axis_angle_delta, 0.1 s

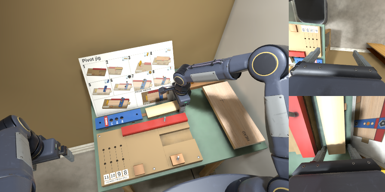R 530 -67 884, -1 0 -100, 100 3 -1, 70. L 317 453 1073, 0 0 -100, 0 100 0, 110. Base. Camera 81 177 1673, 57 -10 -82, -23 -97 -4

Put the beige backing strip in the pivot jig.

right position: 0.0 0.1 0.2; rotation: 0.10 -0.39 0.92 1.1; gripper: 3.0
left position: 0.0 0.0 0.0
base: 0.0 0.0 0.0
